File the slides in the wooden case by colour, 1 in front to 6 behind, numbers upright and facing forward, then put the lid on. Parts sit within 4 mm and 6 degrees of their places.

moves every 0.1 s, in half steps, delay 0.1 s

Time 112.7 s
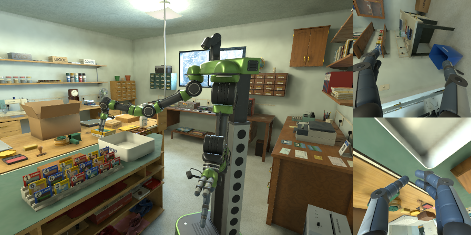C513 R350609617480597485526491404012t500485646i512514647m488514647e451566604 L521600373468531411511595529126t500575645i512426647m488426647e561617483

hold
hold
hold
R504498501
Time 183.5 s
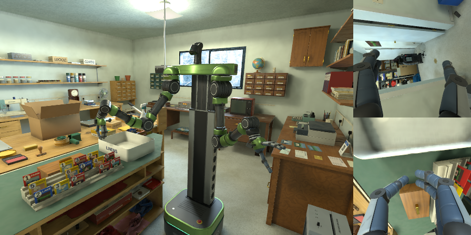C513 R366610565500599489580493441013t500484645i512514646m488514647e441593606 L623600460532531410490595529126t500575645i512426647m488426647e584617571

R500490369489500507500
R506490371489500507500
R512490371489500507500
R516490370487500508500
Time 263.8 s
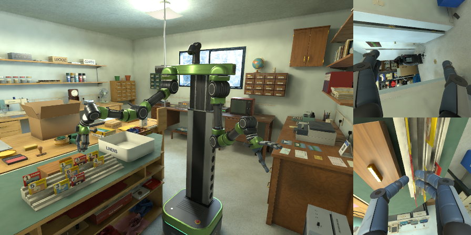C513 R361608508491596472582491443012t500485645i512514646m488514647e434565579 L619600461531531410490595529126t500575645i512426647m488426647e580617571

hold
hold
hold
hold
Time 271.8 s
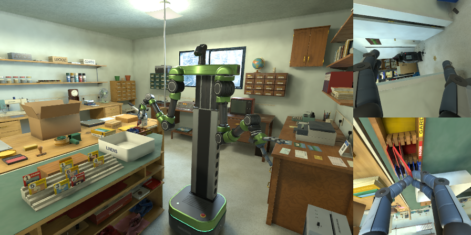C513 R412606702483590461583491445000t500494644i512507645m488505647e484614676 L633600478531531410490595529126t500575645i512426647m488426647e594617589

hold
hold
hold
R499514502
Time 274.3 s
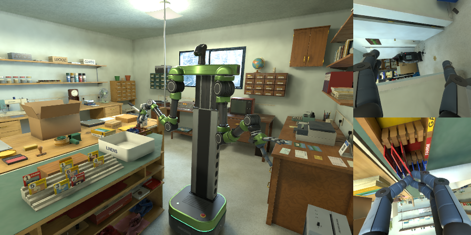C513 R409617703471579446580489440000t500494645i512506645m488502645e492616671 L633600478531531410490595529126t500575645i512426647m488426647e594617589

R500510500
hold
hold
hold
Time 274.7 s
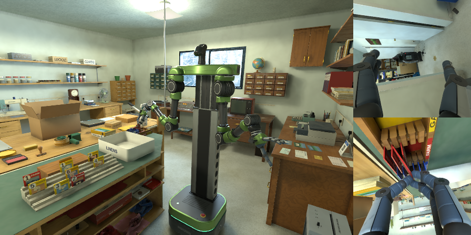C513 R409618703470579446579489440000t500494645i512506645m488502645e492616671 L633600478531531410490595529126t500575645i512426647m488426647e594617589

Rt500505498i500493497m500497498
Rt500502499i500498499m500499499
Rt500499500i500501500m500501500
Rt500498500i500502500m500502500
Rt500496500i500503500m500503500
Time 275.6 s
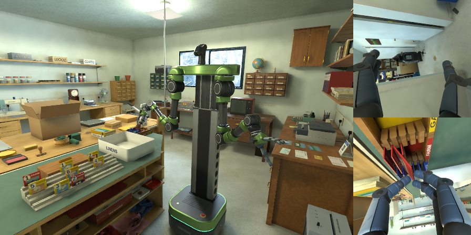C513 R409618703470579446579489440009t500487645i512514646m488511646e492616671 L633600478531531410490595529126t500575645i512426647m488426647e594617589

Ri500500501m500503501
hold
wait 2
R502498501
R504494499
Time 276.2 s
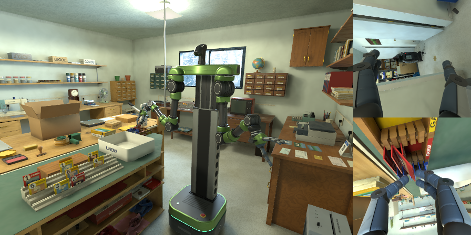C513 R409618703470579446579489440013t500485646i512515647m488514647e492616671 L633600478531531410490595529126t500575645i512426647m488426647e594617589

R508484496
R508476494
R508478494510500501500
R506486496521500501500
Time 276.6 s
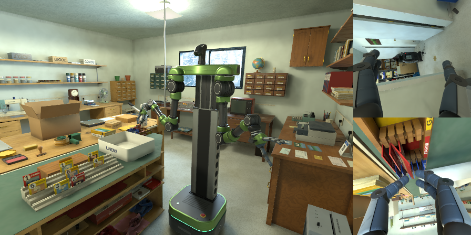C513 R410615702470579447579490440013t500485646i512515647m488514647e492616671 L633600478531531410490595529126t500575645i512426647m488426647e594617589

R504494495532500500500
R502496494537500502500
R502496494539500503500
R502496494539500503500
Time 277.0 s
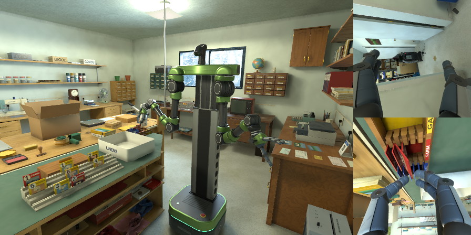C513 R410615701469588465579503439013t500485646i512515647m488514647e495617667 L633600478531531410490595529126t500575645i512426647m488426647e594617589

R502496494538500500500
R502498494538500500500
R502498494538500500500
R504498495537500502500
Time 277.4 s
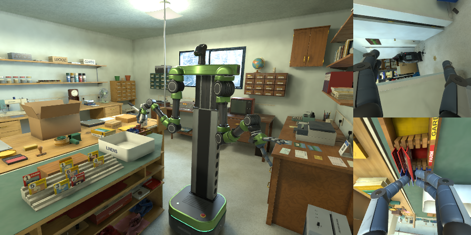C513 R410614700469594486579517441013t500485646i512515647m488514647e500617663 L633600478531531410490595529126t500575645i512426647m488426647e594617589

R503498497531500502500
R503498499523498501500
hold
R500500500506500500500
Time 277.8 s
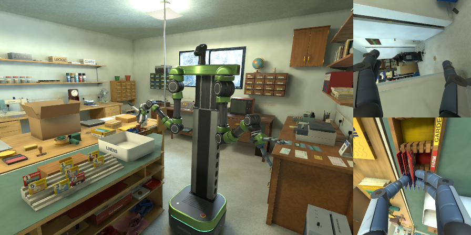C513 R411614700468595500579527445013t500485646i512515647m488514647e505617660 L633600478531531410490595529126t500575645i512426647m488426647e594617589

hold
hold
hold
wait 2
R501500503
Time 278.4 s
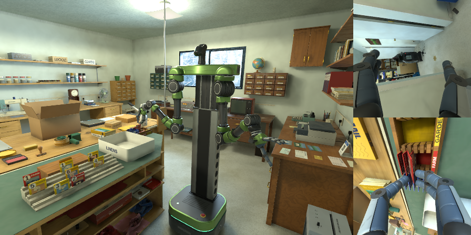C513 R410614700468595502579528445013t500485646i512515647m488514647e505617660 L633600478531531410490595529126t500575645i512426647m488426647e594617589

R501502503
hold
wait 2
R500504500501500504500
R500508500504500508500
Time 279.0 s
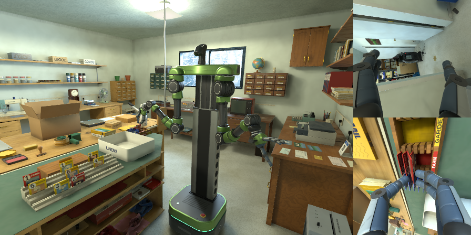C513 R410614700468595502579528445013t500485646i512515647m488514647e506617660 L633600478531531410490595529126t500575645i512426647m488426647e594617589

R500514500505500510500
R500518500507500511500
R497526503505500510500
R494530506
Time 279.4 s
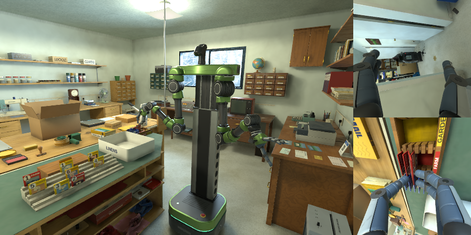C513 R410617700463593504577534446013t500485646i512515647m488514647e512616657 L633600478531531410490595529126t500575645i512426647m488426647e594617589

R493528508
R493522508502500501500
hold
R499506504
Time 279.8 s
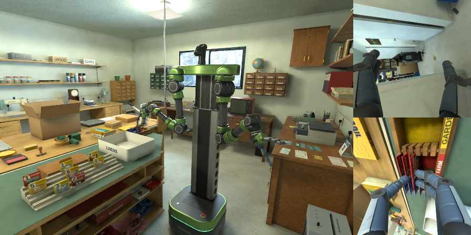C513 R409621701461592506577536447013t500485646i512515647m488514647e514616656 L633600478531531410490595529126t500575645i512426647m488426647e594617589

hold
Rt500505500i500496500m500496500
Ri500495500m500495500
Rt500506500i500495500m500495500
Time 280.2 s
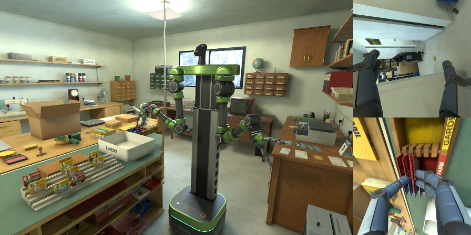C513 R409622701461592506577536447007t500488646i512512647m488512647e514616656 L633600478531531410490595529126t500575645i512426647m488426647e594617589

Rt500506500i500494500m500495500
Rt500506500i500495500m500495500
Rt500502500i500494500m500494500
Rt500504498i500497498m500497498
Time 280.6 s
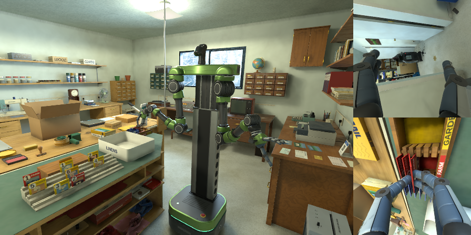C513 R409622701461592506577536447000t500492646i512509647m488509647e514616656 L633600478531531410490595529126t500575645i512426647m488426647e594617589

Rt500507496i500495497m500495497
Rt500511494i500494496m500494496
Rm500493497
Ri500492497m500492497
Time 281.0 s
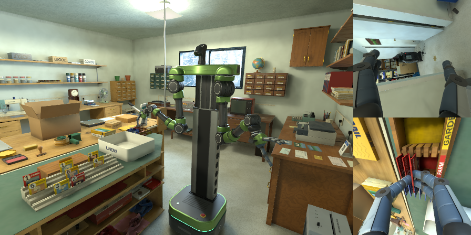C513 R409622701461592506577536447000t500493645i512508647m488508647e514616656 L633600478531531410490595529126t500575645i512426647m488426647e594617589

Rt500509496
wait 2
R500498500
R505490497
R508478494
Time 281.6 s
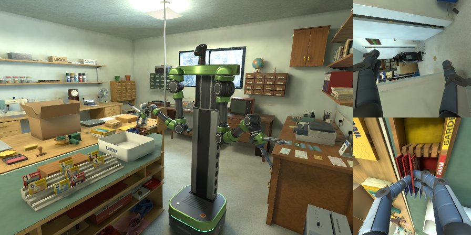C513 R409622701461592506577536447000t500493645i512508647m488508647e514616656 L633600478531531410490595529126t500575645i512426647m488426647e594617589

R513466492
R516458489
R516456491498500499500
R515460494495500496500
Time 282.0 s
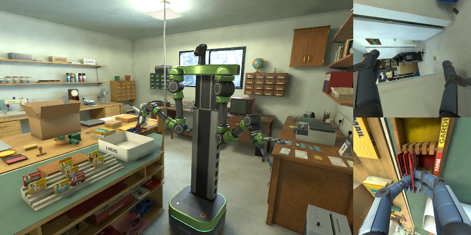C513 R411616699461592506577536447000t500493645i512508647m488508647e513616657 L633600478531531410490595529126t500575645i512426647m488426647e594617589

R508470501486498491500
R502480507479498487500
R498488512474496483500
R496492513471496480500
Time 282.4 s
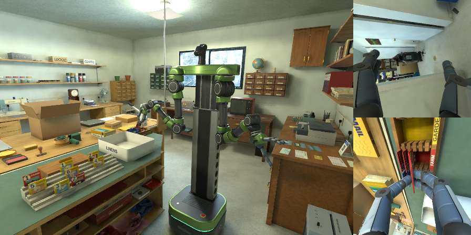C513 R412611699467594496579526444000t500493645i512508647m488508647e504617661 L633600478531531410490595529126t500575645i512426647m488426647e594617589

R495494515471496480500
R495492515471498480500
R497492516471498480500
R497494516471498480500
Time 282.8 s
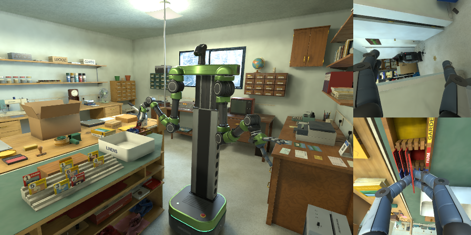C513 R411610701477596481582508443000t500493645i512508647m488508647e491616669 L633600478531531410490595529126t500575645i512426647m488426647e594617589

R498506512476498483500
R497518508483498488500
R497530503
R498534499
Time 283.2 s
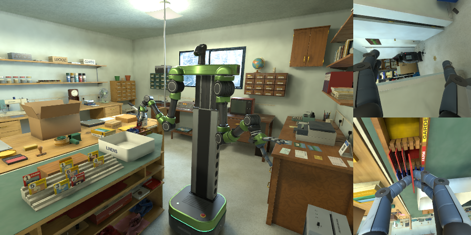C513 R411612702487594468583492444000t500493645i512508647m488508647e486615673 L633600478531531410490595529126t500575645i512426647m488426647e594617589

R501530498
R503520499500500500500
hold
hold
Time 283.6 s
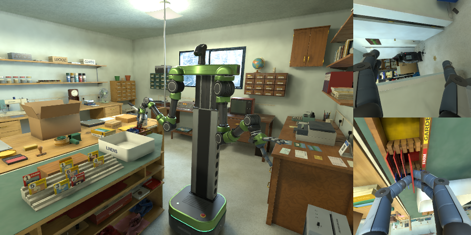C513 R411616702488594467583492445000t500493645i512508647m488508647e488616672 L633600478531531410490595529126t500575645i512426647m488426647e594617589

R499500502
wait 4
R502498501
hold
hold
R502506501501498496500
R501514498502498494500
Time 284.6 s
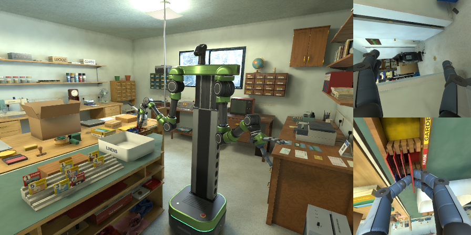C513 R411617702488594467583492445000t500493645i512508647m488508647e488616672 L633600478531531410490595529126t500575645i512426647m488426647e594617589

R501520498
R500522500
R503518503
R506514506503500499500
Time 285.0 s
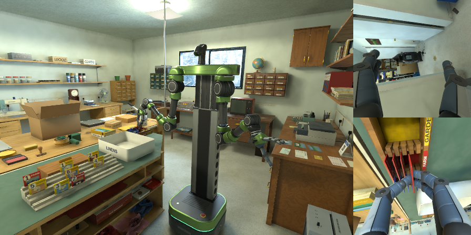C513 R411620702490594468583490445000t500493645i512508647m488508647e489616671 L633600478531531410490595529126t500575645i512426647m488426647e594617589

R506510506
R503512503505500497500
R499516497508500496500
R496520492513500494500
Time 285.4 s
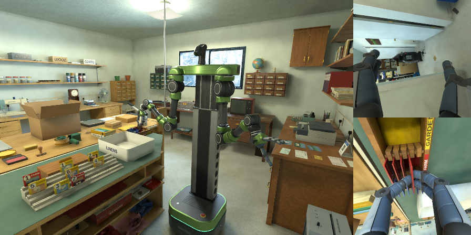C513 R411623702492595471583490445000t500493645i512508647m488508647e490616670 L633600478531531410490595529126t500575645i512426647m488426647e594617589

R497518490515500494500
R498514489516500495500
R497514490515500494500
R498514493510500495500t500508497i500491496m500491496
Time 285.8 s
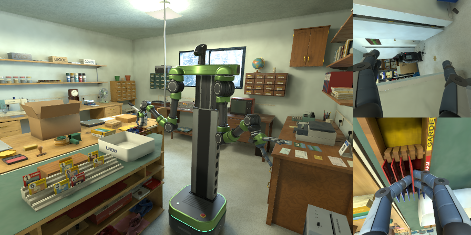C513 R411625701495597478583492444000t500493645i512508647m488508647e491617668 L633600478531531410490595529126t500575645i512426647m488426647e594617589

hold
R500504500503500499500
hold
hold
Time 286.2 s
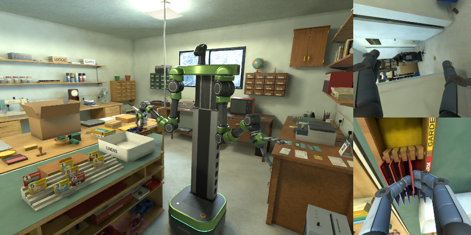C513 R410627700496598482583493444000t500492646i512508647m488508646e492617667 L633600478531531410490595529126t500575645i512426647m488426647e594617589

hold
Rt500505498i500496498m500496498
R501496503t500501500i500499500m500499500
Rt500498500i500502500m500502500
R501492503t500499500i500501500m500501500
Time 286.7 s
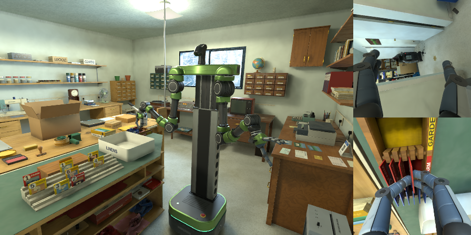C513 R410627700497598482583493444000t500492646i512508647m488509647e492617667 L633600478531531410490595529126t500575645i512426647m488426647e594617589

R500480500t500498500i500501500m500501500
R499462496t500497500i500502500m500502500
R499444472t500493500i500505500m500505500
R496436444t500495500
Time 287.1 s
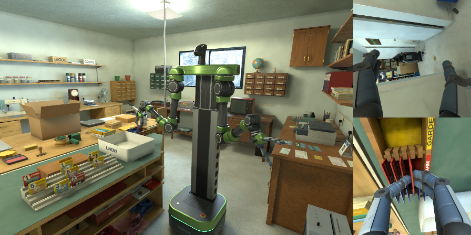C513 R410623700496598482583493444005t500489646i512510647m488510647e489616668 L633600478531531410490595529126t500575645i512426647m488426647e594617589

R493450409
R490472385497500501500
R491492370
R492498367
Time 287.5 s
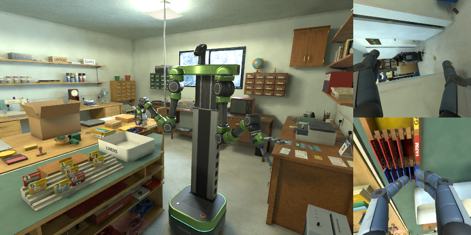C513 R409615684496598482583493444013t500485646i512514647m488514647e488616666 L633600478531531410490595529126t500575645i512426647m488426647e594617589

R490498368
R490498368
R490500368
R490498368496500501500
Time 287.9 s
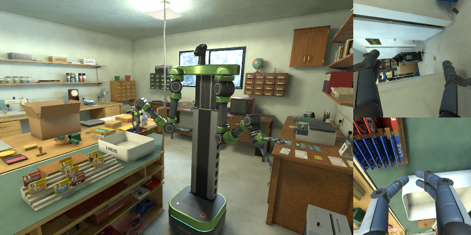C513 R407615660496598482583493444013t500485646i512514647m488515647e488616661 L633600478531531410490595529126t500575645i512426647m488426647e594617589

R490498368
R490496368
R490498368
R489498370
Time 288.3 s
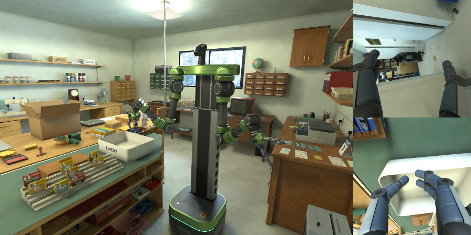C513 R405615637496598481583493444013t500485646i512514647m488515647e484615656 L633600478531531410490595529126t500575645i512426647m488426647e594617589

R490500368
R490498368497500501500
R490498368
R490498368496500501500
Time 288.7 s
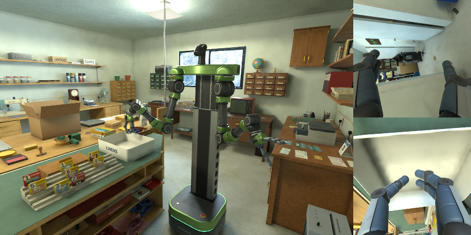C513 R403615613495598480582493444013t500485646i512514647m488515647e477613647 L633600478531531410490595529126t500575645i512426647m488426647e594617589

R489498370
R490498368
R489496370
R490496368
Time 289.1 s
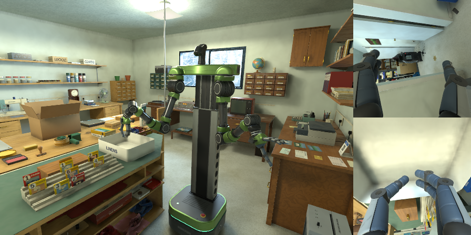C513 R402615590495598479582492444013t500485646i512514647m488515647e471608636 L633600478531531410490595529126t500575645i512426647m488426647e594617589

R489496370497502501500
R490498368
R489498370
R490498368497500501500
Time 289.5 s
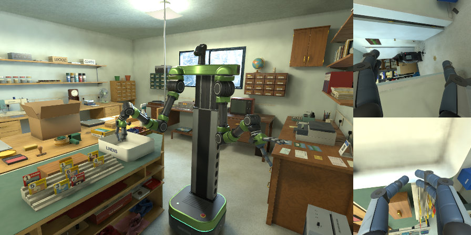C513 R400615564495598479582492443013t500485646i512514647m488515647e466601622 L633600478531531410490595529126t500575645i512426647m488426647e594617589

R490496368
R490496368496500501500
R489496370
R489498370
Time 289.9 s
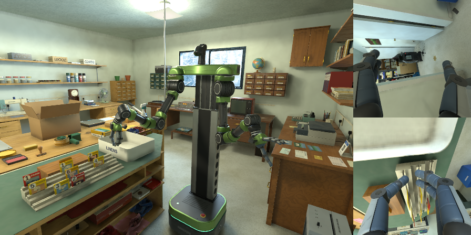C513 R398615543495597478582492443013t500485646i512514647m488515647e462590608 L633600478531531410490595529126t500575645i512426647m488426647e594617589

R489498372
R488500380497500501500
R492510411
R496520448
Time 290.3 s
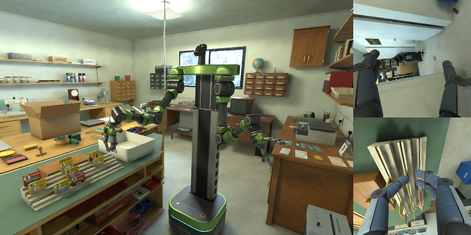C513 R396615520495597478582491443013t500485646i512514647m488515647e459572594 L633600478531531410490595529126t500575645i512426647m488426647e594617589

R500520481
R499510497
hold
R499500504
